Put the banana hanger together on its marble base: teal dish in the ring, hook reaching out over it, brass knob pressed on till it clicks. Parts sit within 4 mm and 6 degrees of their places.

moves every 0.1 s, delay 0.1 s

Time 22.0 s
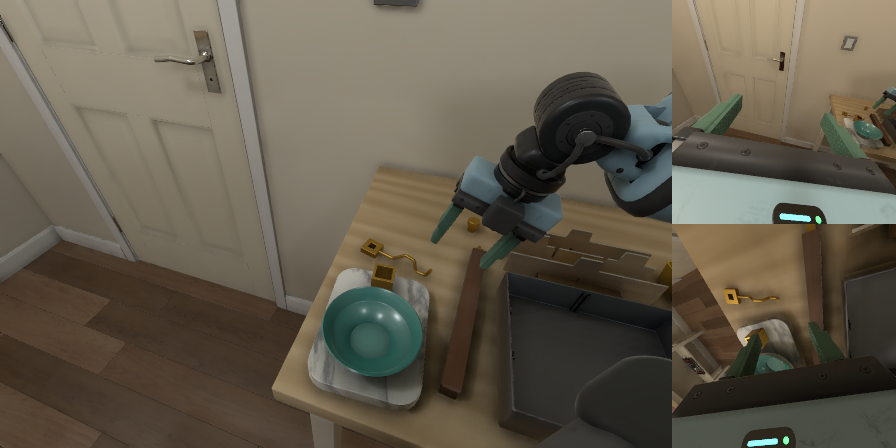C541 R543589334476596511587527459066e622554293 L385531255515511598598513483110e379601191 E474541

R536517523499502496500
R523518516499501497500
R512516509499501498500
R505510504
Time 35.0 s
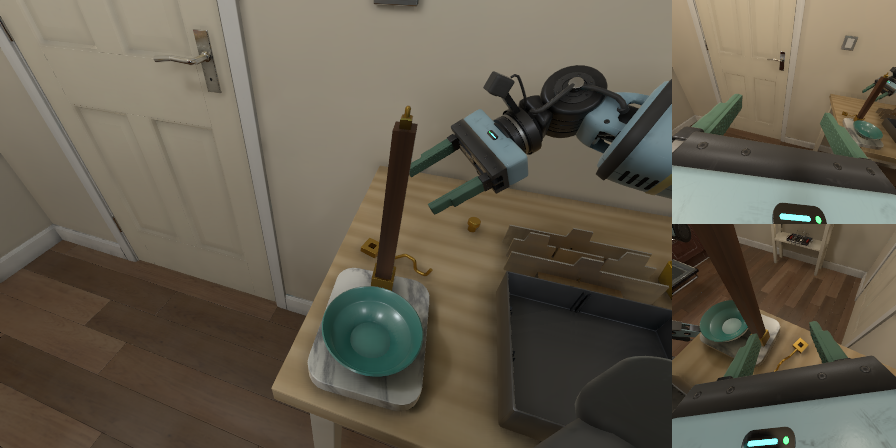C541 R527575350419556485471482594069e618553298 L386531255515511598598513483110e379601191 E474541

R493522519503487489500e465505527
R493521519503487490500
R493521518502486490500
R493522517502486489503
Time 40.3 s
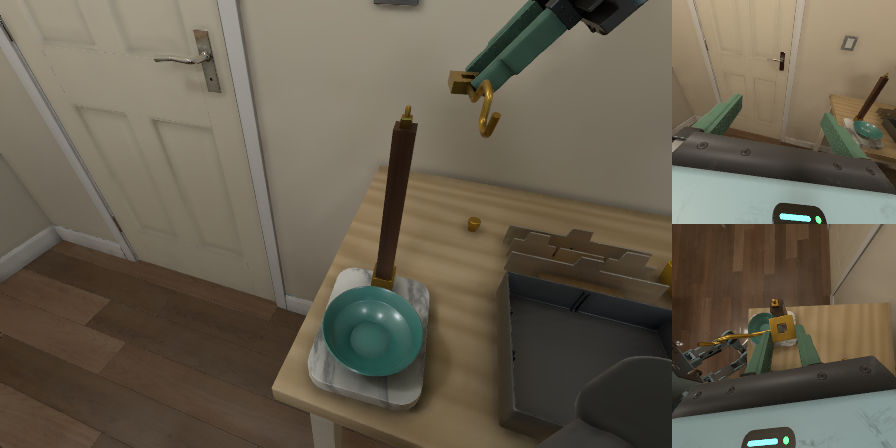C541 R530530332443582510517500599031e614534301 L386531255515511598598513483110e379601191 E474541

R494504494500508500500e503497497
R498504498500504501500
R500501499
hold
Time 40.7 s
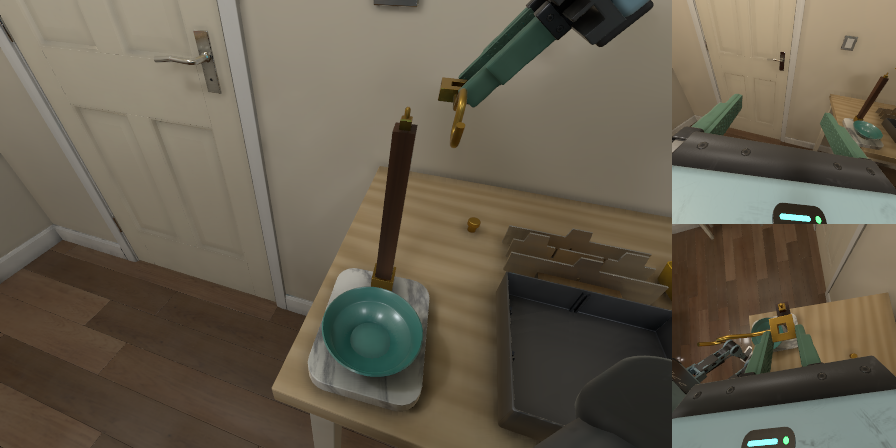C541 R527531329445582517529500596031e614533300 L386531255515511598598513483110e379601191 E474541

hold
hold
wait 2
R490501503
R481502507499500499500
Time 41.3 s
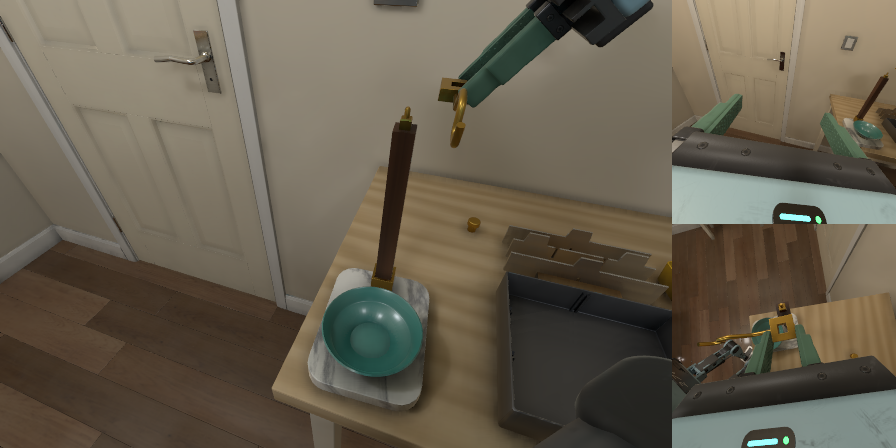C541 R526531329444581517529500596031e614533300 L386531256515511598598513483110e379601191 E474541

R477504508
R479505507499500499500
R487510504
R495513501
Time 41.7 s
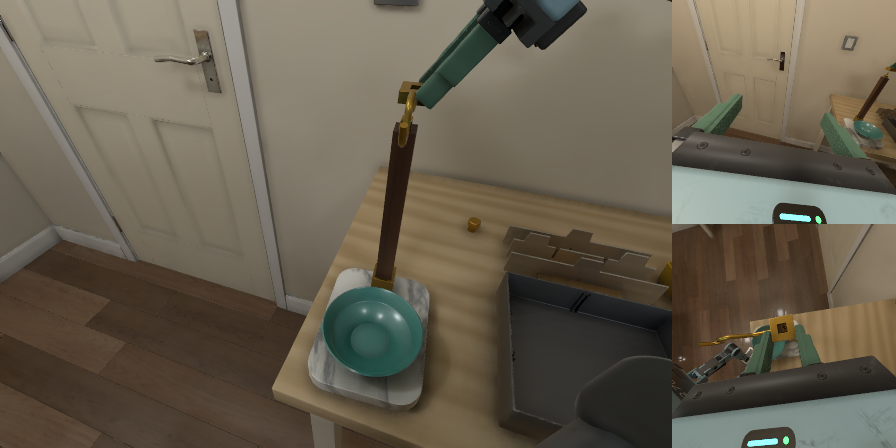C541 R518532332446583516529501596031e608532306 L386531255515511598598513483110e379601191 E474541

R500509500
hold
hold
hold
hold
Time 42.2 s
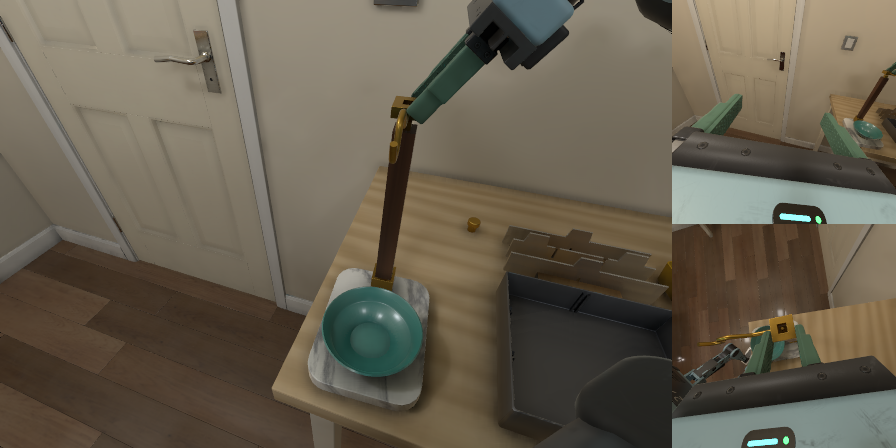C541 R517536332446583516529501596031e608533306 L386531255515511598598513483110e379601191 E474541

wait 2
R500500499
R500501499501500500500
R500502500
R500503500
R500504500
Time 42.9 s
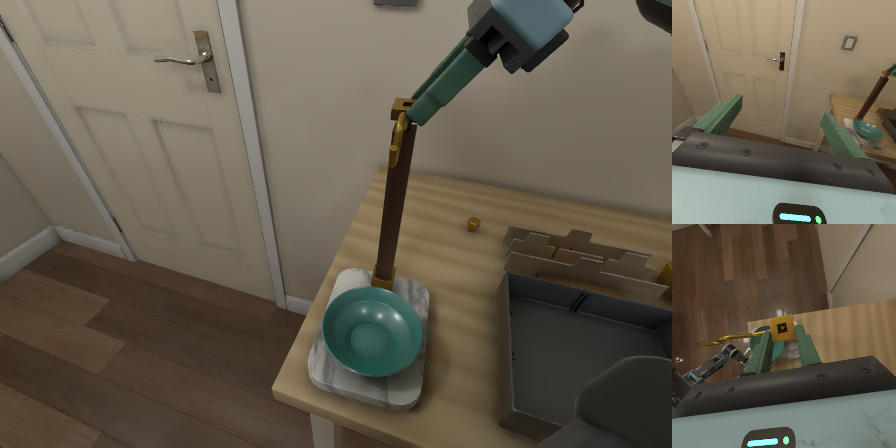C541 R517537332446582517529500596031e608534306 L386531255515511598598513483110e379601191 E474541

R500505500
R500505500
R500504500
R500504500
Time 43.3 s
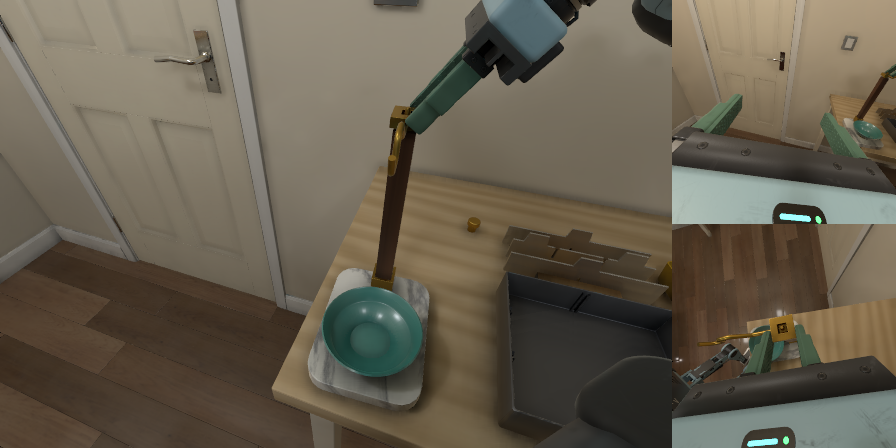C541 R517539332446582516529500596031e609535305 L386531255515511598598513483110e379601191 E474541

R500504500
R500503500
hold
hold
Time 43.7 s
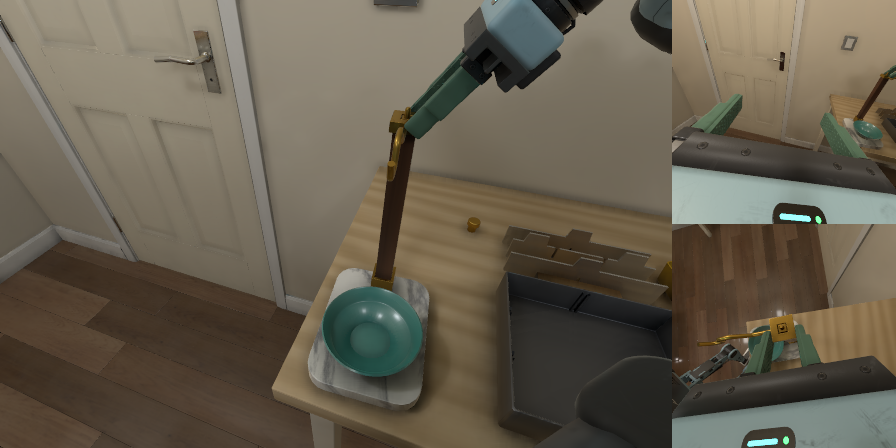C541 R517540332446582517529500596031e609535305 L386531255515511598598513483110e379601191 E474541

R500500500500500500500
hold
hold
hold
R500500500500500500518
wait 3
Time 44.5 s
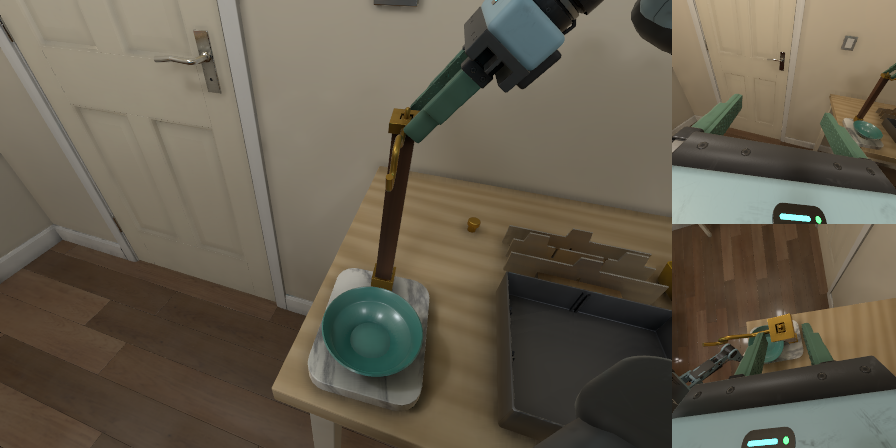C541 R517540332446582517529500596049e609535305 L386531255515511598598513483110e379601191 E474541

hold
hold
R508487498
R516474495499500499503
R521469494499502499500
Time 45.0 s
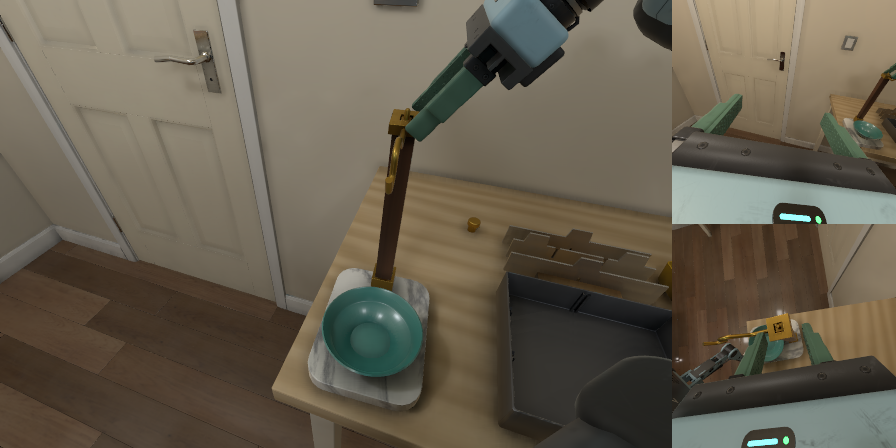C541 R517539332446582516529500596049e610535305 L386531255515511598598513483110e379601191 E474541

R521471496498505498500
R518483500495510497500
R513498504493514496500
R511508507493516495500
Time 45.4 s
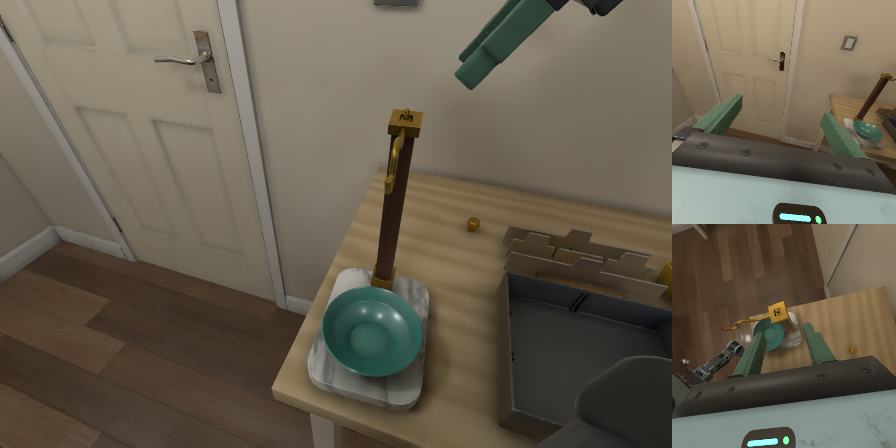C541 R527526330449584517537503593052e610531304 L385531255515511598598513483110e379601191 E474541

R510512509494517495504
R510515510495517495500
R510517510495517495500
R510519511495517496500
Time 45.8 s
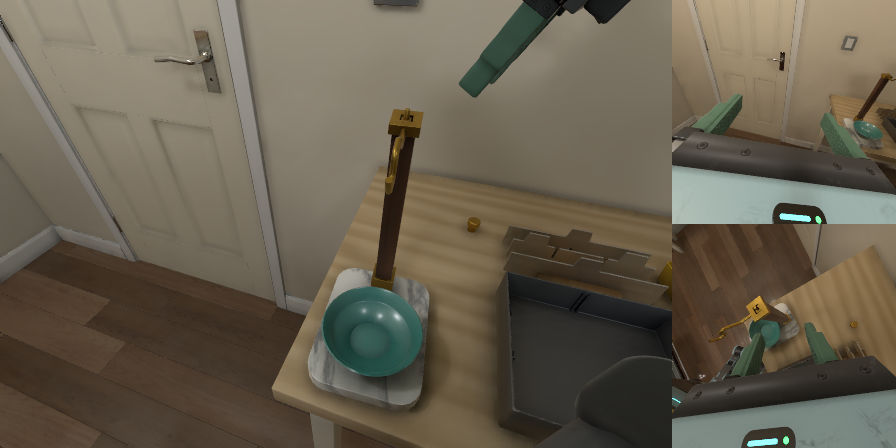C541 R531531334460589521560508580056e610531304 L386531255515511598598513483110e379601191 E474541

R510520512496518496500e504501497
R510521512496518496500
R510522512497518496503
R510523513497518496500
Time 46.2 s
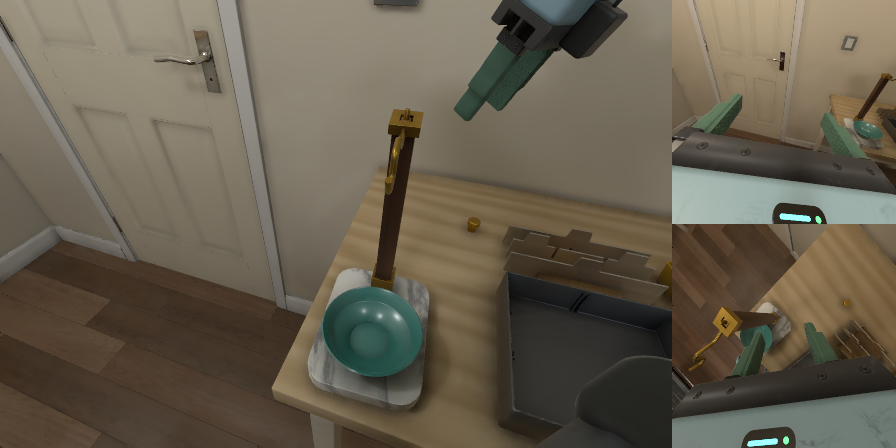C541 R536540339472593524580509560056e611532303 L386531255515511598598513483110e379601191 E474541

R509523513497517496500
R509524513498518496500
R509524513499518497503
R510524513500518497500
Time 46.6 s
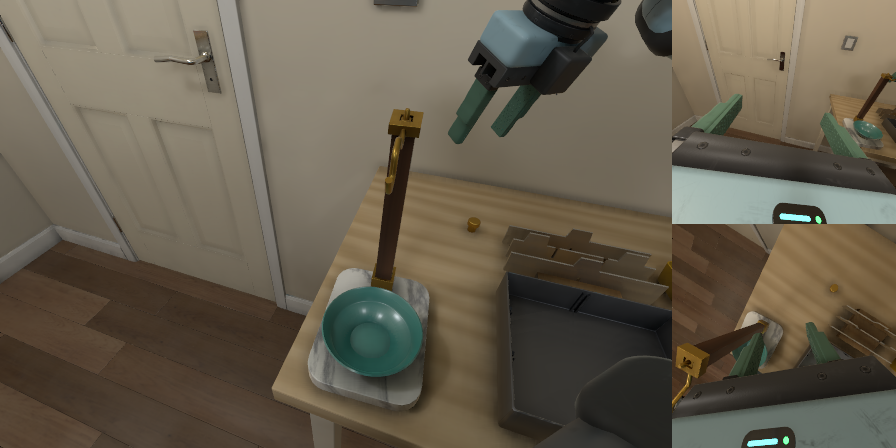C541 R540550344485595526593505536059e611534303 L386531255515511598598513483110e379601191 E474541

R510525513500518497500
R509525513500518497500
R509525514501518497503
R510525514502518497500
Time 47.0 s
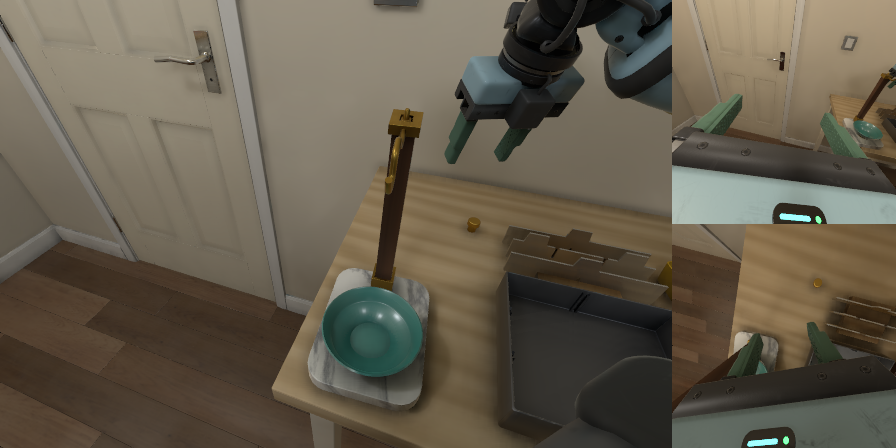C541 R545561350496596528600501508062e611537304 L385531255515511598598513483110e379601191 E474541

R510525513502518497500
R509525513502518497500
R509526514503518497500e497504504
R510526514503518498500e497503503
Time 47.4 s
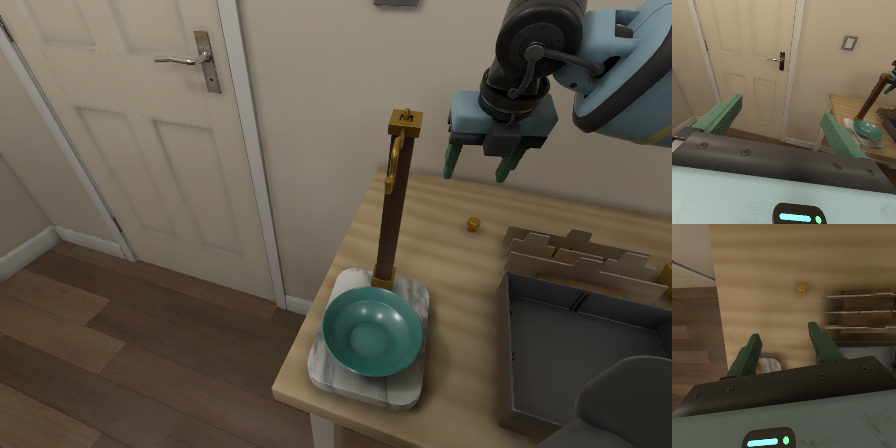C541 R549572356509595530598497480065e610540305 L385531255515511598598513483110e379601191 E474541

R510525513504518498500
R509526513505517497500
R509526513505517497500
R510525513505518498500
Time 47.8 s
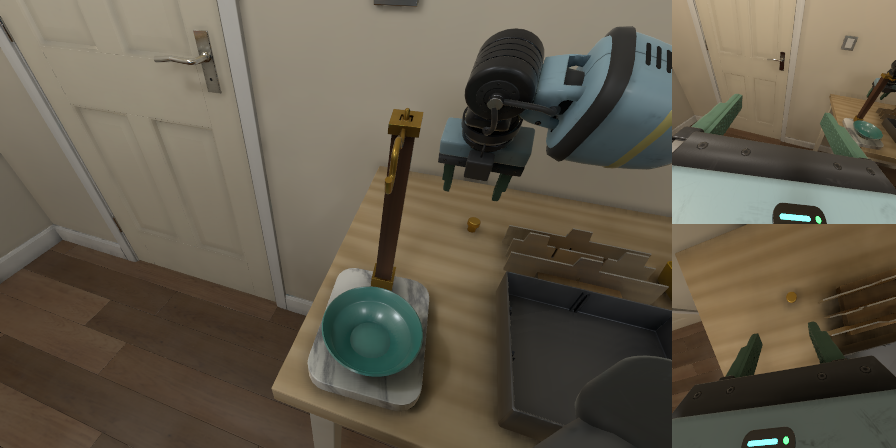C541 R553584362521593531589495454065e608543307 L386531255515511598598513483110e379601191 E474541

R510525512506517498500
R510524511506516498500
R510521510506514498500
R507516508505511499500
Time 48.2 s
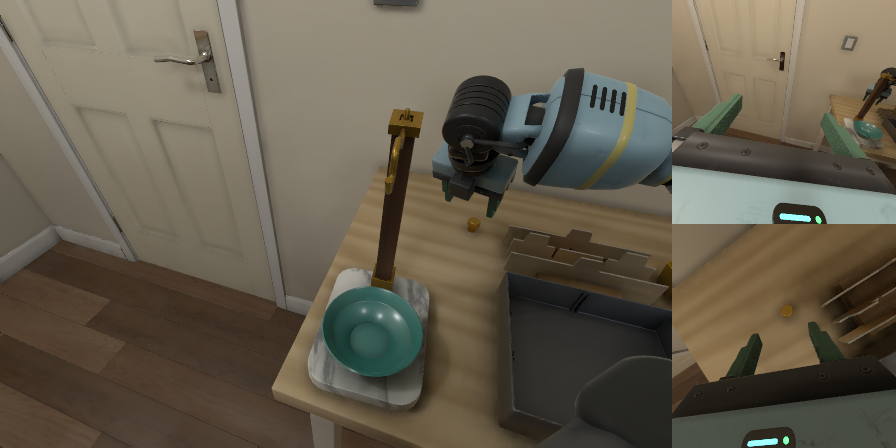C541 R558594366532589532576496435065e606547309 L386531255515511598598513483110e379601191 E474541

R505511505503507499500
R503505502502503499500
hold
hold
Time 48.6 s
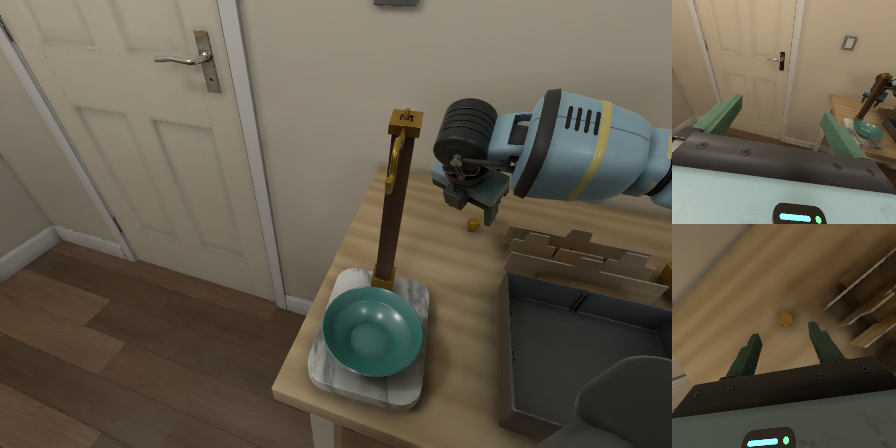C541 R561600369539586532565499424065e604549310 L386531255515511598598513483110e379601191 E474541

hold
hold
R505509503500501501491
R509518505500501501482
R511523507
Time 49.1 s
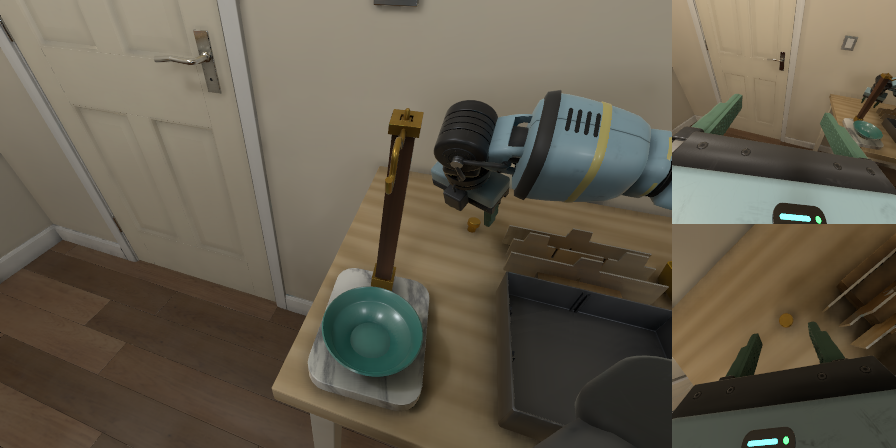C541 R562602370538586532565500424061e605549310 L386531255515511598598513483110e379601191 E474541

R511522508
R509518507e500502500
R506514504
R502507503
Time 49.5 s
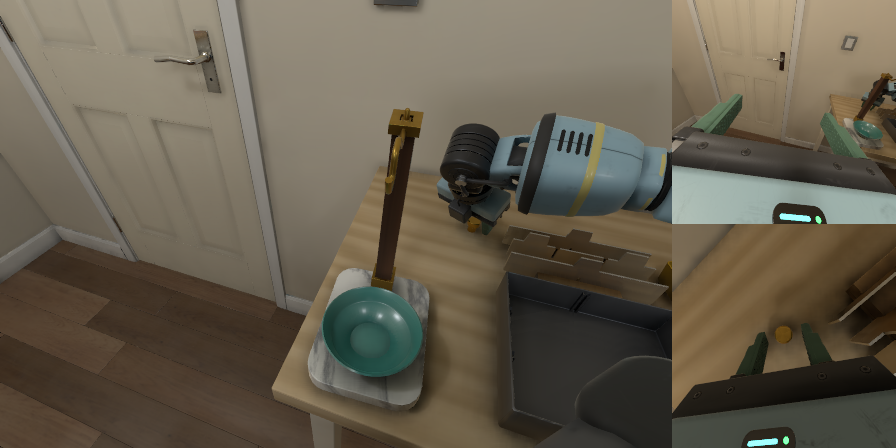C541 R566611372538587532564500423047e606551309 L386531255515511598598513483110e379601191 E474541

hold
R500500500
hold
R500500500500500500460
R500500500500500500460
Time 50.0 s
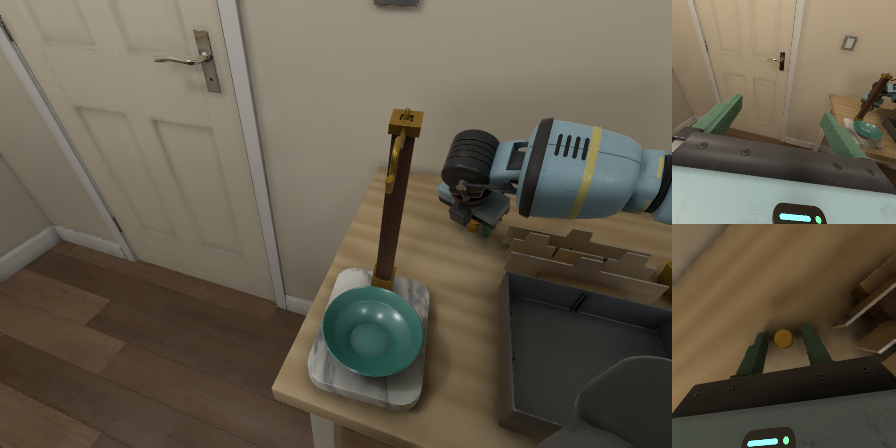C541 R567613373538587532564500423047e606552309 L386531255515511598598513483110e379601191 E474541

R500500500500500500460
R500500500500500500473
hold
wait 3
R500484499
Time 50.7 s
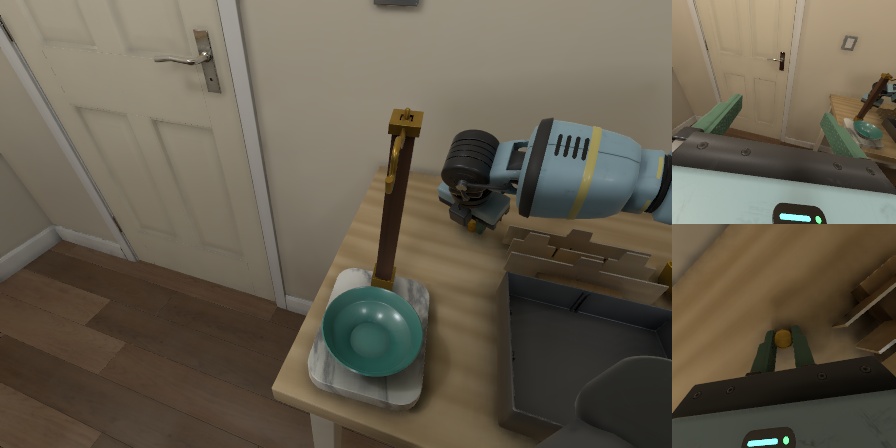C541 R567613373538587532564500423022e606552309 L386531255515511598598513483110e379601191 E474541

R500467499
R499455499
R498449498500498500500
R495448496500492500500
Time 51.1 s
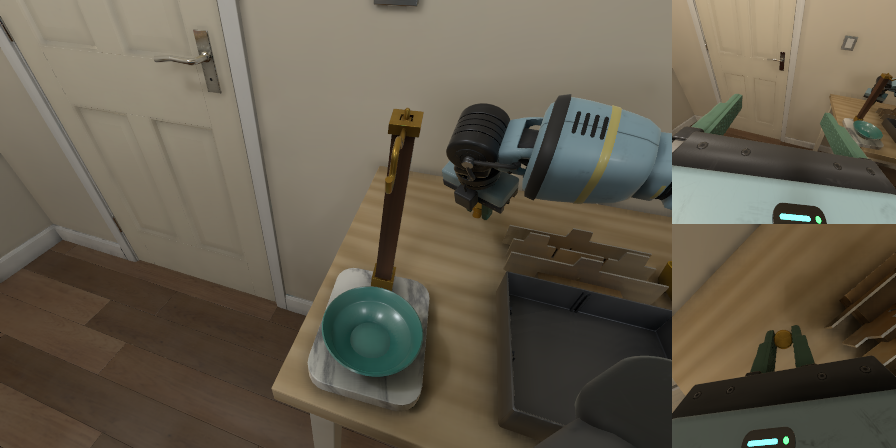C541 R567600373538587532565500424022e607548308 L386531255515511598598513483110e379601191 E474541

R493449494500487500500e507482495
R490451491500484500500
R489455488500482500500
R487460487500482499500
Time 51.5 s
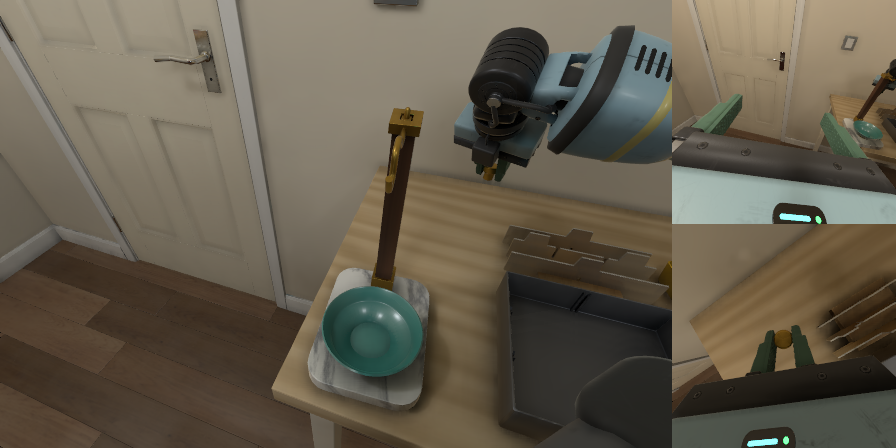C541 R563578370531587539577501436022e609541306 L386531255515511598598513483110e379601191 E474541

R486463486500482499500
R484466484499482500500
R483468482499482500500
R482469481500482500500
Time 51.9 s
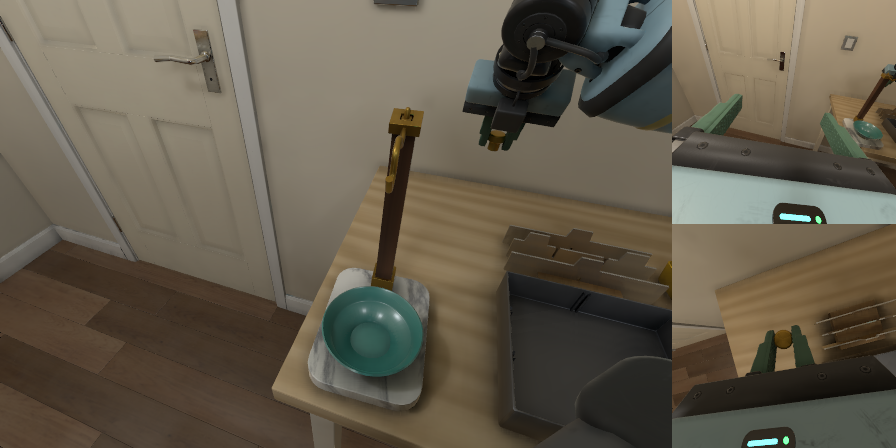C541 R557561364520587546592500460022e611537304 L386531255515511598598513483110e379601191 E474541

R481471480500482500500
R480473478500482500500e500488498
R480474477500482501500
R479475477500482501500
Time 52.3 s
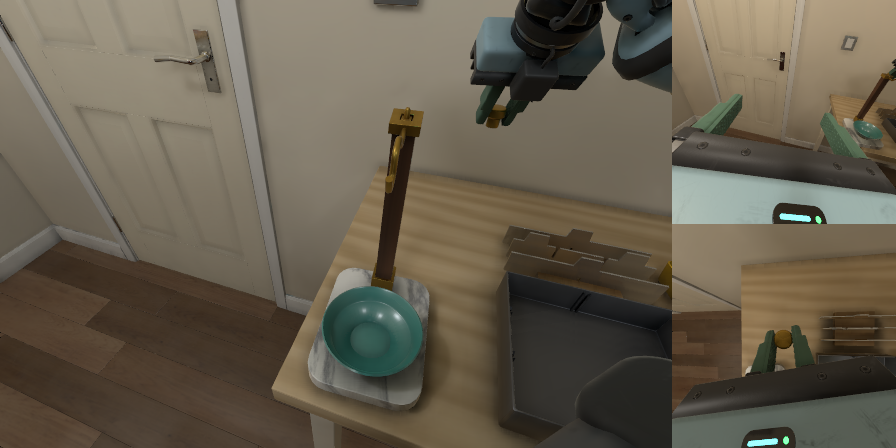C541 R550549357508587549599500484022e610533304 L386531255515511598598513483110e379601191 E474541

R479477476500482500500
R478478474500482500500
R477479474500482500500
R478482474500482500500
